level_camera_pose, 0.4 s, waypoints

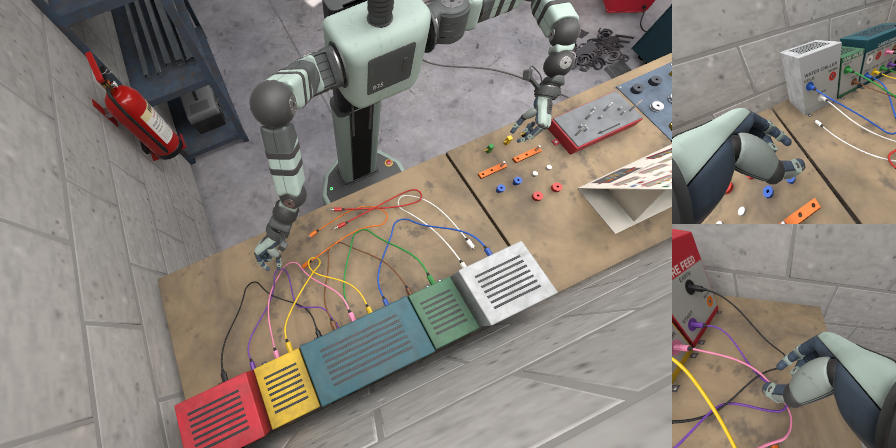R -261 909 206, 16 79 -59, -98 18 -3, 13, tips 13 22 105, 12 57 105, 6 37 62, -8 33 55. L 483 841 584, -55 81 -20, -33 1 94, 12, tips 12 -22 104, 13 -57 105, 6 -36 62, -8 -34 55. Base. Camera 1092, -7 93 35, 100 8 0
R435727302516579441402518497013t500500500i500500500m500500500r500500500 L621710396445581480467501594012t500500500i500500500m500500500r500500500 B500500500

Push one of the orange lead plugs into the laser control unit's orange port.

R427733334490580440407514534012 L621710396445581480467500594012
